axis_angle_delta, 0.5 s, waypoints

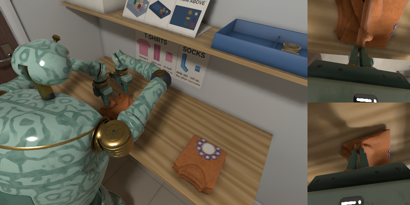R 555 -79 100, -4 -9 -100, -42 -90 10, 8. L 419 -24 101, -3 -8 -100, -43 -90 8, 8. Base. Camera -161 -429 732, 72 17 -67, 27 -96 4

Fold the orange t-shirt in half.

right position: 0.8 2.3 -2.8; rotation: -0.93 0.38 0.01 7.7; gripper: 0.7
left position: 0.7 2.4 -2.9; rotation: -0.90 0.45 -0.01 7.4; gripper: 0.6
base: 0.0 0.0 0.0
